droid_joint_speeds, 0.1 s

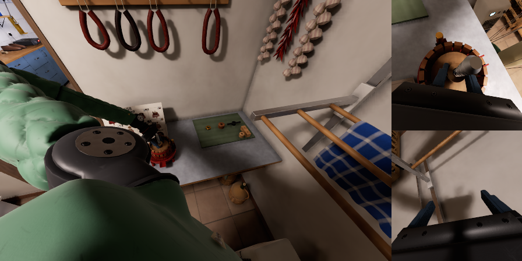R joints 58 143 -24 131 -66 68 -121, 333 -595 1638, 59 -32 -74, 67 71 23, 110. L joints 62 110 -112 117 -45 35 -103, 313 611 931, 25 -57 -78, -91 -41 1, 38. Torso joints 857. Base. Head 46 46. Camera 107 61 1618, 49 50 -72, 72 -70 0

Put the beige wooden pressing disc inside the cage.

[0.00, 0.00, 0.00, 0.00, 0.00, 0.00, 0.00, 0.00, 0.03, -0.05, -0.10, -0.05, 0.08, -0.04, -0.12, 0.51, 0.000, 0.000, 0.000, 0.00, 0.00, 0.00]
